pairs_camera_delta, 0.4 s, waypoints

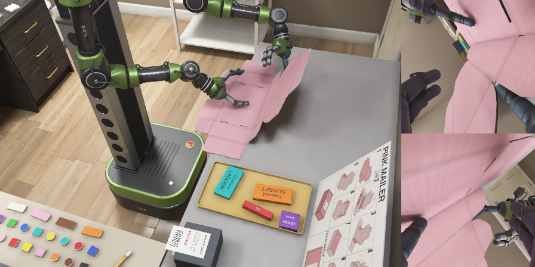R 168 -184 1545, 90 -8 42, -17 -97 18, 113, tips 0 -66 145, 12 64 146, -12 64 146. L 293 -252 1523, -34 83 -44, 71 53 46, 77, tips 0 49 145, 12 -45 147, -12 -45 147. Base. Camera 1096, -9 -66 -75

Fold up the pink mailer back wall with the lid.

R: position x=+0 y=-12 z=-12 rotation rx=+2.1 ry=-2.5 rz=+1.9 grip=+14 thumb thumb_x=+0 thumb_y=-7 thumb_z=-1 index index_x=+0 index_y=-3 index_z=+1 middle middle_x=+0 middle_y=-3 middle_z=+1 | L: position x=+25 y=-63 z=+16 rotation rx=+5.0 ry=-16.6 rz=-4.7 grip=-12 thumb thumb_x=+0 thumb_y=-6 thumb_z=+0 index index_x=+0 index_y=+4 index_z=+0 middle middle_x=+0 middle_y=+4 middle_z=+0 | base forward=+0 left=+0 turn_left=+0.0
